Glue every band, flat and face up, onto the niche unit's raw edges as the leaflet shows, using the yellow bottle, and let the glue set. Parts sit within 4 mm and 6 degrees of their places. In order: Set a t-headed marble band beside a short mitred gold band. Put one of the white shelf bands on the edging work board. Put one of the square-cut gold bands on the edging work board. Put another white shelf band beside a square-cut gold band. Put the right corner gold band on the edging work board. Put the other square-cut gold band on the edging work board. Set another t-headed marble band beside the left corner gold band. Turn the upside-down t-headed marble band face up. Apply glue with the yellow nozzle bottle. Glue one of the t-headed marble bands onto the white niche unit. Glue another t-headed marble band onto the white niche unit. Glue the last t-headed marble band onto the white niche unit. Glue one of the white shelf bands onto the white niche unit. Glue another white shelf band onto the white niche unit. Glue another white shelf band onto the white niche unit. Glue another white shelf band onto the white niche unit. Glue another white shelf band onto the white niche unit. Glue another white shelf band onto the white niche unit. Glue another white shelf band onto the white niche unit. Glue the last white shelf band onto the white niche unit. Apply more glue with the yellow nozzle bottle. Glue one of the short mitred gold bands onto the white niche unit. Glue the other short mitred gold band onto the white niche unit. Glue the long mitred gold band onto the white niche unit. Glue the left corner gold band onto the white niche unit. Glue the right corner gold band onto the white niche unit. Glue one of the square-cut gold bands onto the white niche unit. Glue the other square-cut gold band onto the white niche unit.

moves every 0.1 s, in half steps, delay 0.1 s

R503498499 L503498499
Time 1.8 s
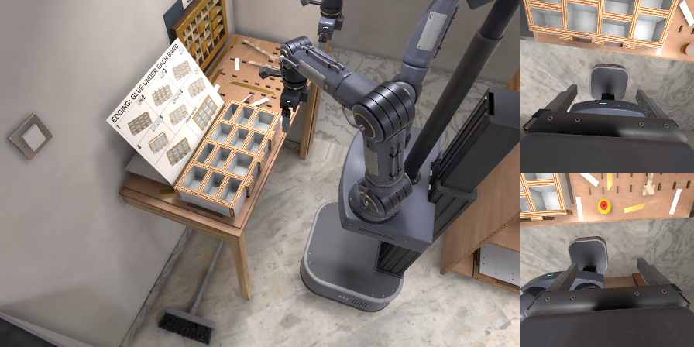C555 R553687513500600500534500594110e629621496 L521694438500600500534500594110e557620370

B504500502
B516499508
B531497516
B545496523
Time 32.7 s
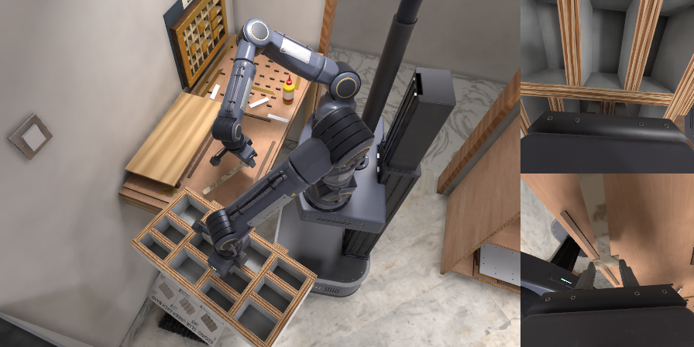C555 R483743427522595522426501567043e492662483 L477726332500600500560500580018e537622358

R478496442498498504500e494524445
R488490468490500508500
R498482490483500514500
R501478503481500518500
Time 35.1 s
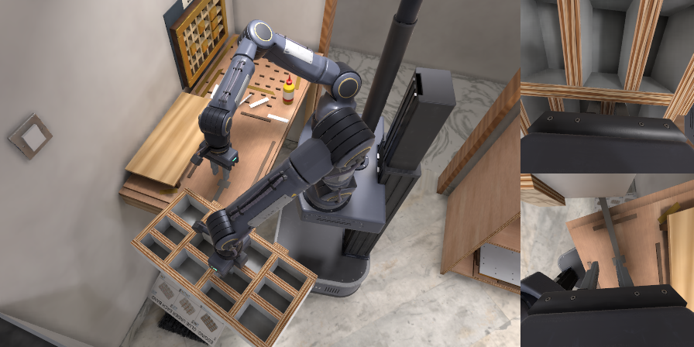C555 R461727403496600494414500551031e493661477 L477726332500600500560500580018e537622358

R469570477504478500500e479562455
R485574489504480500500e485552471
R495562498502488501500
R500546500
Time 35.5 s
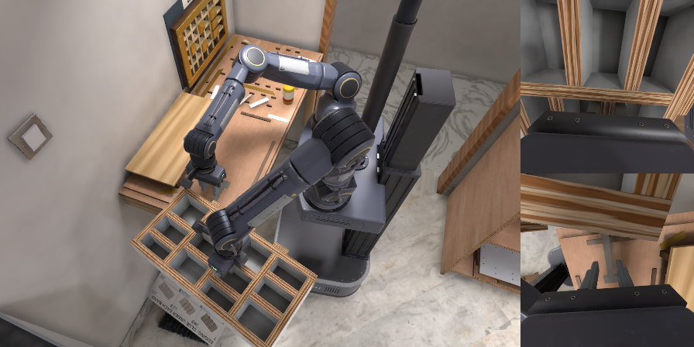C555 R455742399499600497407500537031e489672471 L477726332500600500560500580018e537622358

R504522502
R504506502
hold
hold
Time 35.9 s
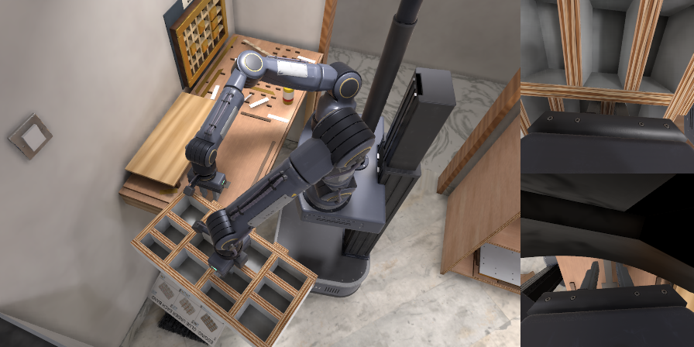C555 R454747399499600497407500536031e489673471 L477726332500600500560500580018e537622358

hold
hold
R504496502
R503494503
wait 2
R504502502
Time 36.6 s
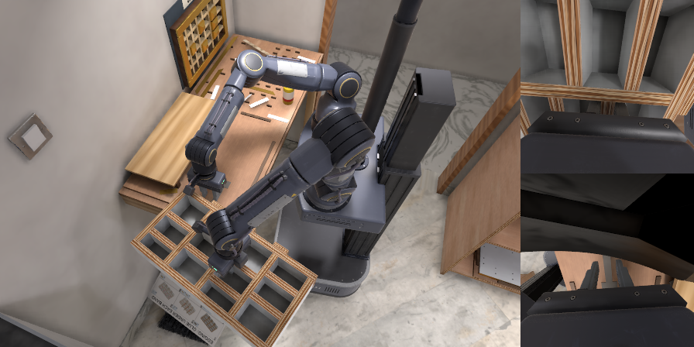C555 R454746399499600497407500536031e489673471 L477726332500600500560500580018e537622358

R504520502
R503540499
R503548499
R502540501
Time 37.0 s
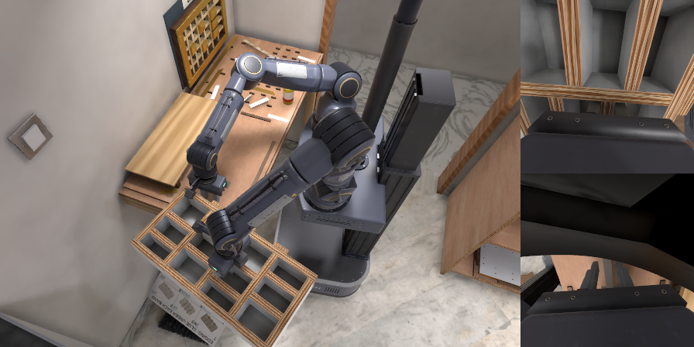C555 R455752398499600497407500536031e488675470 L477726332500600500560500580018e537622358

R501528503
R501514503
R502504501
hold
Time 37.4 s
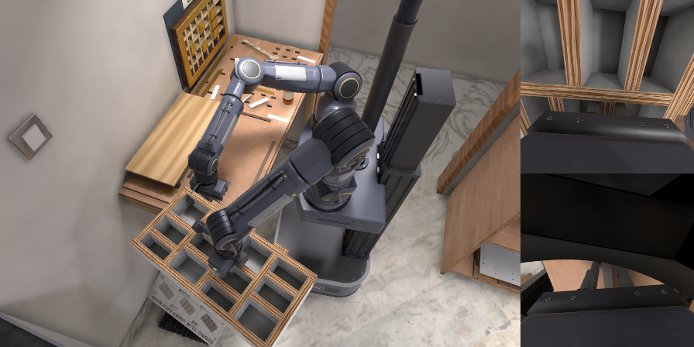C555 R454758398499600497407500536031e487678469 L477726332500600500560500580018e537622358

hold
R504498502500500500482
hold
hold
hold
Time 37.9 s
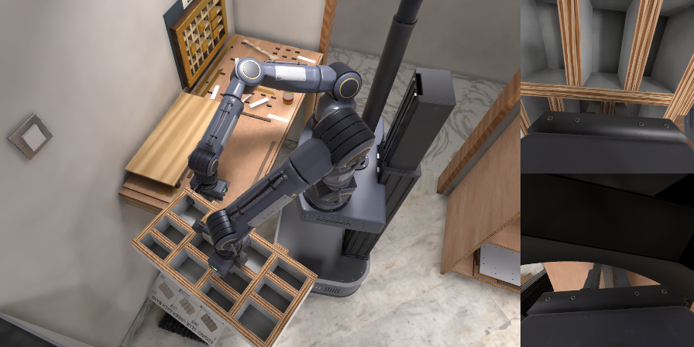C555 R454758398499600497407500536017e487678469 L477726332500600500560500580018e537622358

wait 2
R501498503500500500495
hold
R504498502
hold
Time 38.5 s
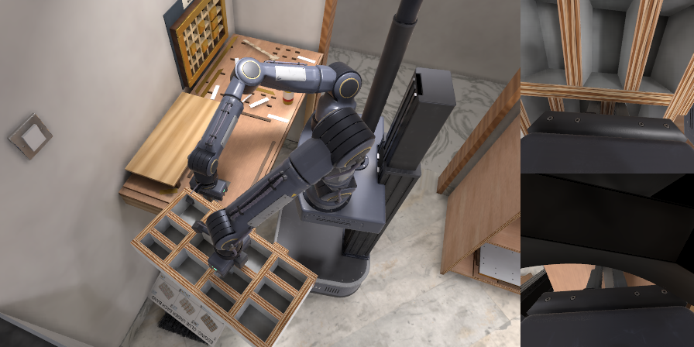C555 R454758398499600497407500536017e487678469 L477726332500600500560500580018e537622358

hold
R502476501
R503452503e504484506
R503424508e507472514
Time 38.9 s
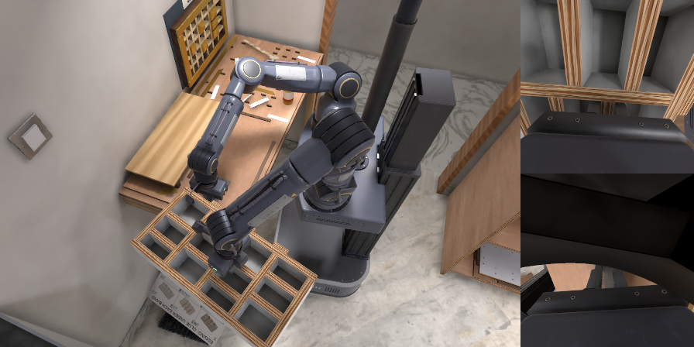C555 R454755398499600497407500536017e487678469 L477726332500600500560500580018e537622358

R505412518
R509408544
R514426570
R516450595
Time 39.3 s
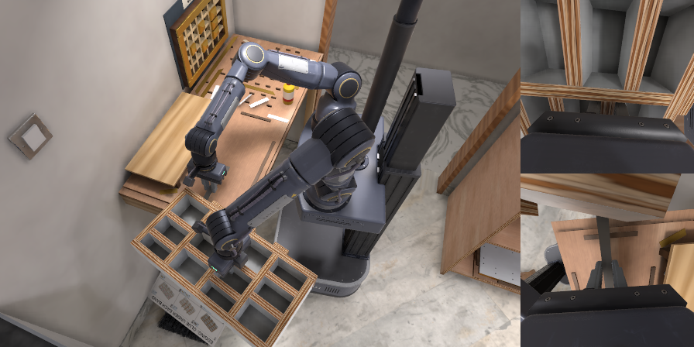C555 R456736406498600497407500536017e490666479 L477726332500600500560500580018e537622358

R520476606e513470598
R521492613e516478601
R522498611e523480596
R522498611e530480593
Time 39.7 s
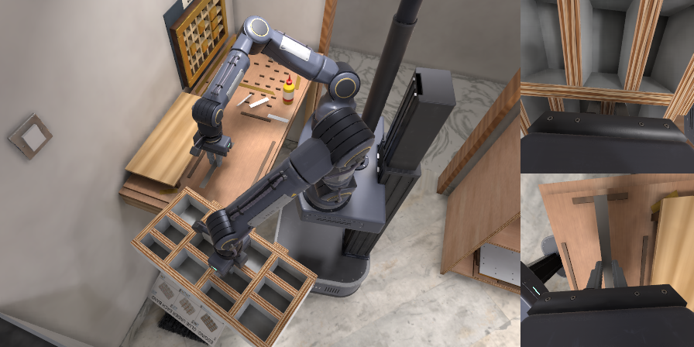C555 R459733426498600497407500536017e493661495 L477726332500600500560500580018e537622358

R521498613503500499500e535482588
R520498616e542482587
R521500613e546484582
R522500615e553486581
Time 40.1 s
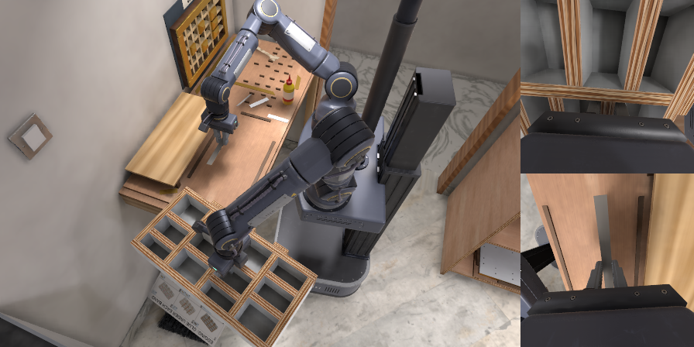C555 R464733452499600498407500536017e504655519 L477726332500600500560500580018e537622358

R521498615e558486575
R521498615e563488570
R521498613e564488562
R521498613503500499500e567490556
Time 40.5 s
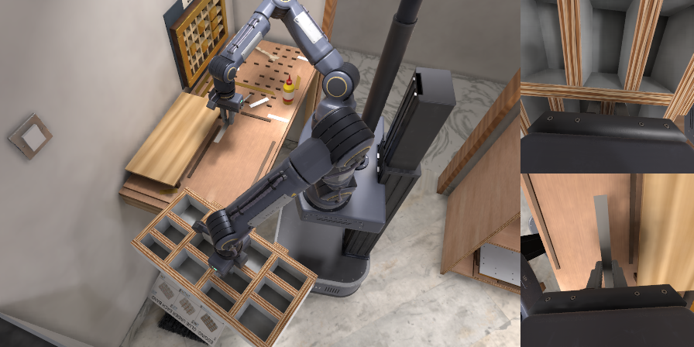C555 R467733473499600498407500536017e514653532 L477726332500600500560500580018e537622358

R522498611
R520498610
R520500612
R521500615e567496537
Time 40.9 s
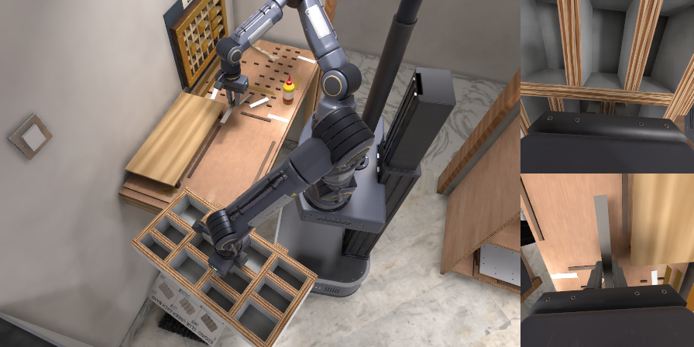C555 R471733497499600499407500536017e529650542 L477726332500600500560500580018e537622358

R521500613e563498531
R522498615e561498525
R521498613503502499500e554500520
R520500612e546504519
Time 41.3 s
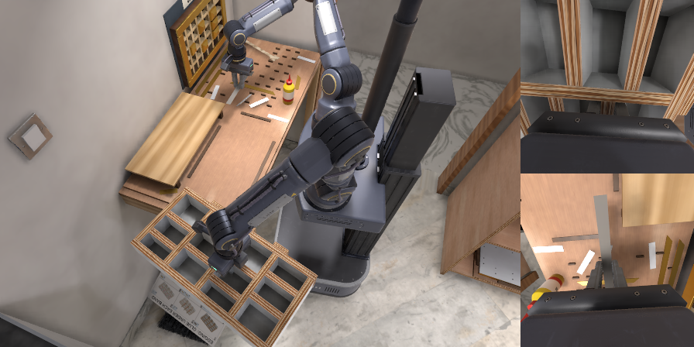C555 R476733520499600499407500536017e543649549 L477726332500600500560500580018e537622358

R520500612e543506517
R521500613
R522506611
R519526603
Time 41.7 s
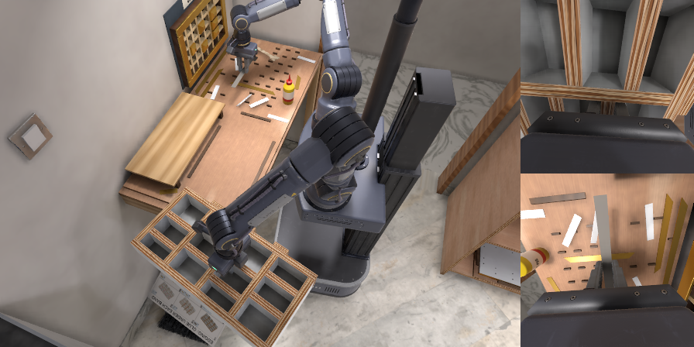C555 R480734547500600499407500537017e555651553 L478726332500600500560500580018e537622358

R516548591
R512570565e499546530
R509584539502500501500e491552529
R506574516e488542521
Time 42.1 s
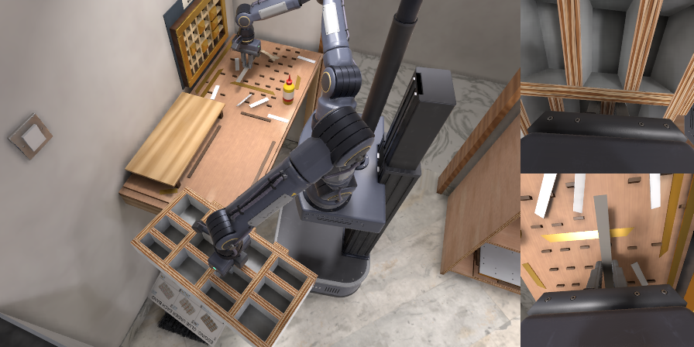C555 R483745561500600499407500537017e556657558 L477726332500600500560500580018e537622358

R502556505e487532514
R502534501e490518508
R503522499500500500514e493512506
Re497506503
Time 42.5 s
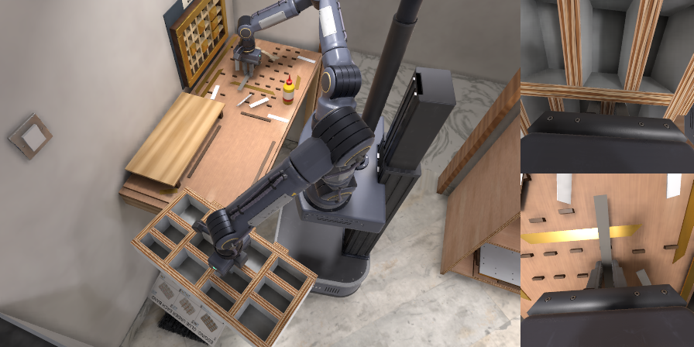C555 R483756562500600500407500537017e554664561 L477726332500600500560500580018e537622358

hold
hold
hold
hold
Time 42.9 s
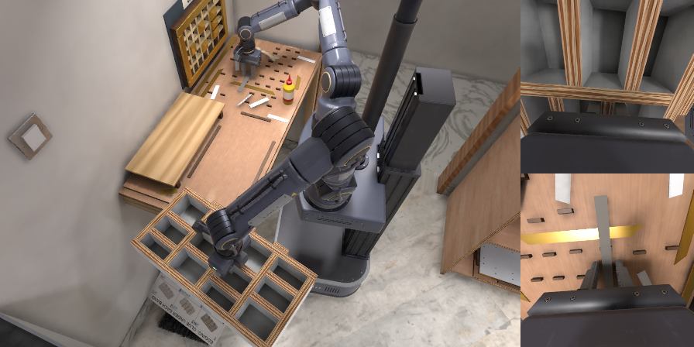C555 R483757562500600500407500537031e554664561 L478726332500600500560500580018e537622358

hold
hold
hold
R502500501
hold
R501500498
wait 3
R502474501499500502521
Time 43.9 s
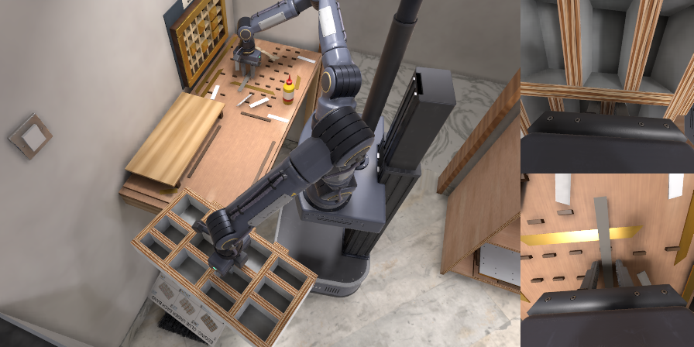C555 R483757561500600500407500537031e554664561 L477726332500600500560500580018e537622358

R504446502495500502500
R505420509489500504500
R509408519483500508500
R520418544481500509500e544492500
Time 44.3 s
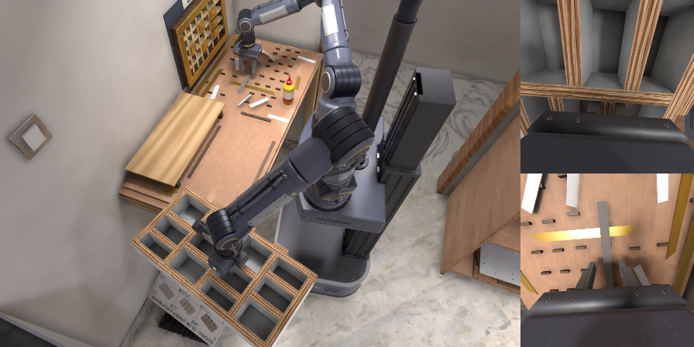C555 R483747562499600496407500537050e557660560 L477726332500600500560500580018e537622358

R530438569479500508500e539514511
R537472587477500507500e530534520
R538502592479500508500e519550526
R534538581479500508500
